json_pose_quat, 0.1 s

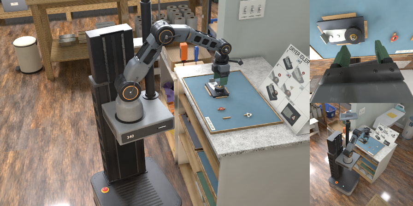R 118 500 115, 0 0 -100, 99 -15 0, 66. Base. Camera 1506 -466 1076, -77 32 -55, 41 91 -4
{"arm": {"position": [0.118, 0.500, 0.115], "rotation": [0.000, 0.757, 0.653, 0.001], "gripper": 0.066}, "base": [0.000, 0.000, 0.000]}

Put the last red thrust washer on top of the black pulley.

{"arm": {"position": [0.158, 0.478, 0.121], "rotation": [0.000, 0.785, 0.620, 0.001], "gripper": 0.035}}
